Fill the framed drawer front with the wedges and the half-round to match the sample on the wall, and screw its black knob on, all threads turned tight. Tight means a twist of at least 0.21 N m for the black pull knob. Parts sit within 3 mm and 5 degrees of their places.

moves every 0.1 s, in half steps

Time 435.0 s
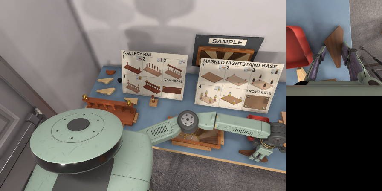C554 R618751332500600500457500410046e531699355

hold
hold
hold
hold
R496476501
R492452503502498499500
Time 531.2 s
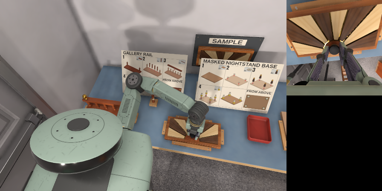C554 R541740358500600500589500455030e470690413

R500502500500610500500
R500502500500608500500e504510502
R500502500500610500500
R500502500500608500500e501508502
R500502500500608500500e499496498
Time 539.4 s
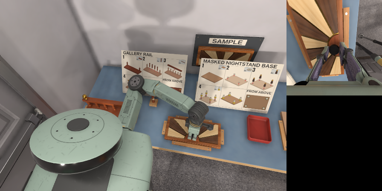C554 R541741358500600500457500410030e472695414

R503500500502608499500
R503500500502608499500e498500501
R501500502500608500500e498498501
R501500502500610500500
R501500502500608500500e497496500
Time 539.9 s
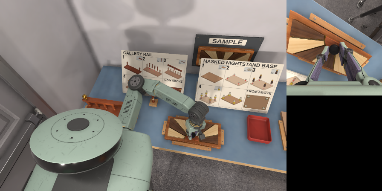C554 R541741358500600500401500483030e472695414

R503500500499608498500e497496500
R502500499500606500500e498500501
R502500499502610499500e498498501
R500500500502610499500
R500500500500610500500e498500501
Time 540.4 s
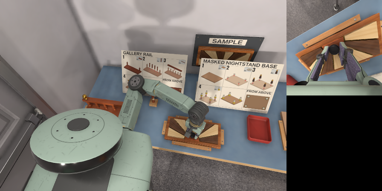C554 R541741358500600500430500571030e472695414

R501500502500604500500e499494498
R500500500500580500500
R500500500500552500500
R500500500500540500500
R500500500500536500500
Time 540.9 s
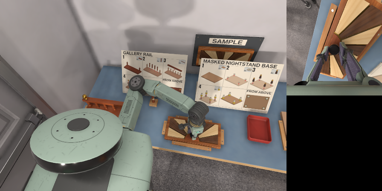C554 R541741358500600500487500599030e472697414

R500500500500536500500
R500500500500538500500
R500500500500546500500
R500500500500550500500
R500500500500536500500
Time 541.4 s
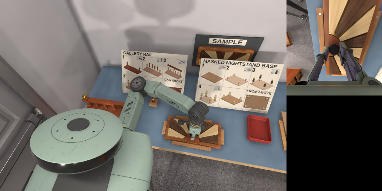C554 R541741358500600500525500597030e474700414

hold
hold
hold
R501500502500496500510
R500500500500488500508
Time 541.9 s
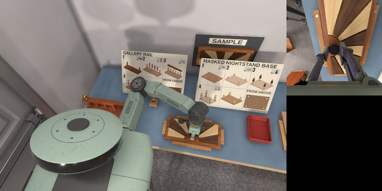C554 R541741358500600500529500596033e474701414

R500500500499466498500e493480497
R500500500499442498500e478442493
R500500500500414500500
R500500500500396500500
R500500500498386501500e491472494
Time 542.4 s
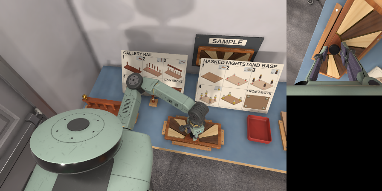C554 R541741358500600500463500593038e470690413

R500500500500386500500
R500500500500384500500
R500500500499384498500e490472493
R498500501499386498500e496498501
R500500500498386501500e500506503
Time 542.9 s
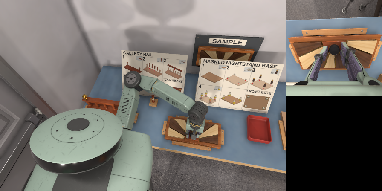C554 R541741358500600500401500517038e468684411

R500500500498384501500e503506500
R500500500500386500500e500502500
R500500500500386500500e501506502
R500500500500384500500e498500501
R500500500500384500500e499492498
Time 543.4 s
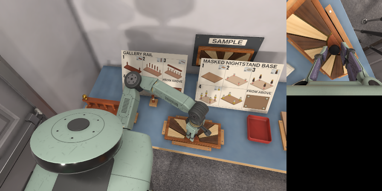C554 R541741358500600500434500425038e468685411

R500500500500386500500e500498500
R500500500500386500500e500500500
R500500500500384500500e501506502
R500500500500384500500e500500500
R500500500500386500500e501506502
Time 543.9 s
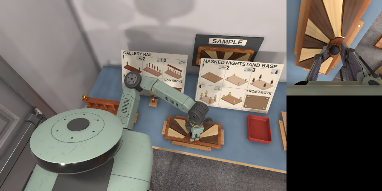C554 R541741358500600500530500404038e468684411

R500500500500384500500
R500500500500386500500e500500500
R500498500500386500500e500498500
R500500500499384498500e502512503
R500500500500384500500e499496498
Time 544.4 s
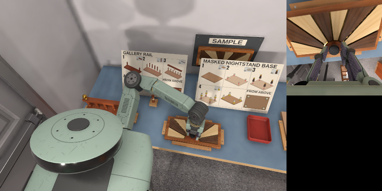C554 R541741358501600500597499475038e468684411

R500500500498388501500e500500500
R500500500500406500500e501502502
R500500500500428500500
R500500500500458500500
hold
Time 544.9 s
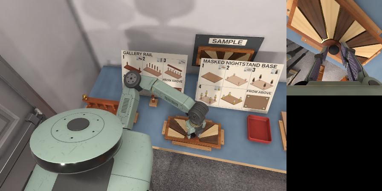C554 R541741358500600500593500538038e468683411

hold
hold
R500500500500504500488
R500500500500508500500
R500500500500524500500
R502500499500544500500
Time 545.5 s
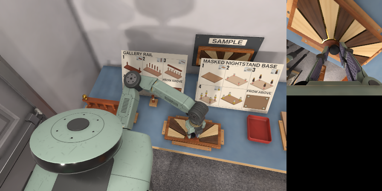C554 R541741358500600500595500530030e468684411

R503500500500570500500e510536510
R503500500500594500500
R503500500500606500495
R502500499499608498500
R502500499499612498500
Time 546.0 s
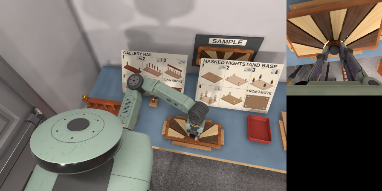C554 R541741358500600500588500453030e471693413

R502500499500608500500e504512502
R502500499500608500500e501506502
R500500500499608498500e500504500
R500500500499612498500e497496500
R500500500499606498500
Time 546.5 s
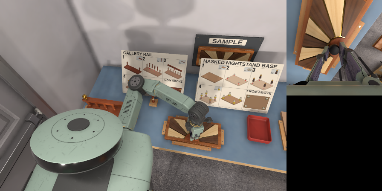C554 R541741358500600500512500401030e472694414

R500500500500586500500
R500500500500570500500e500500500
R500500500500556500500e493482497
R500500500500554500500
R500500500500554500500
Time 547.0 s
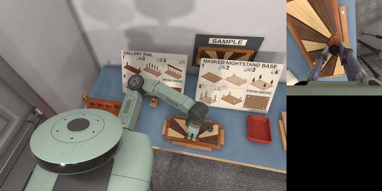C554 R541741358500600500451500413030e471694414

R500500500500554500500
R500500500500556500500e501506502
R500500500500554500500e494486499
R500500500500554500500
R500500500500554500500
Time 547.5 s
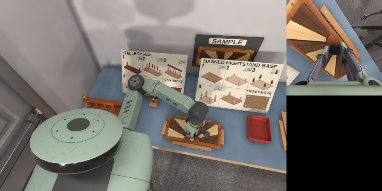C554 R541741358500600500416500445030e472695414

R500500500500556500500
R500500500500556500500e501508502
R500500500500552500500e494486499
R500500500500552500500e492480499
R500500500502554499500
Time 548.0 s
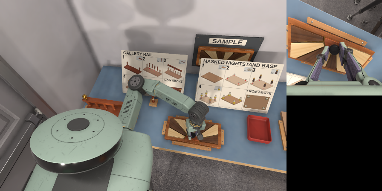C554 R541741358500600500400500491030e472694414

R500500500502554499500
R501500502500556500500e501508502
R501500502500552500500e494488499
R501500502500540500500e492482499
R500500500500484500500e503506500
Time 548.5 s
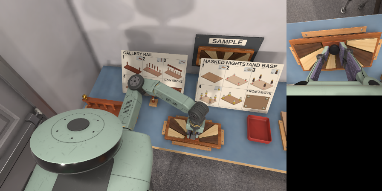C554 R541741358500600500406500535030e471694413

hold
hold
hold
hold
R500500500500502500490
R500500500500506500500
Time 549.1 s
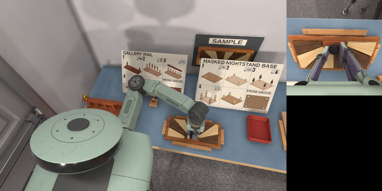C554 R541741358500600500403500522030e472696414

R500500500500516500500
R500500500500528500500
R500500500500534500500e497492500
R500500500500534500500e492474496
R500500500500530500500
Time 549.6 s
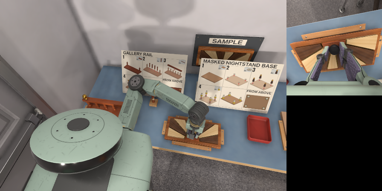C554 R541741358500600500409500542029e471694414

R500500500500524500500
R500500500500514500500
hold
hold
R500500500500504500530
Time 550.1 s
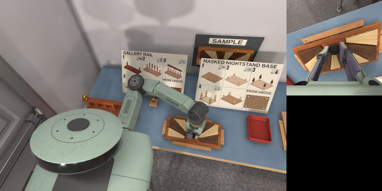C554 R541741358500600500414500551029e471694414

hold
hold
hold
hold
hold
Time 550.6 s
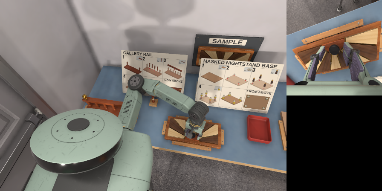C554 R541741358500600500415500553058e471694414

hold
hold
R500490500
R500470500
R500440500
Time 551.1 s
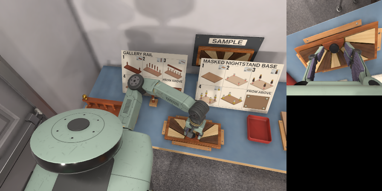C554 R541737358500600500415500553060e471693413

R502414499
R499400491
R495402479
R491422470
R490454465
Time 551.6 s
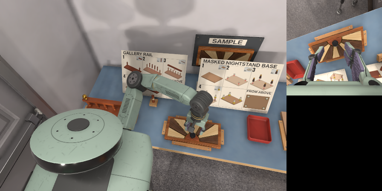C554 R540715353500600500415500553060e473681409

R492482471
hold
R499500496
hold
hold
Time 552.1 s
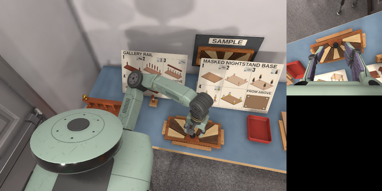C554 R539714350500600500415500553060e474679407

hold
hold
hold
hold
hold
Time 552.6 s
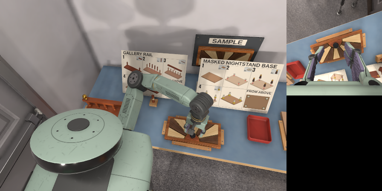C554 R539714350500600500415500553060e474679407

done
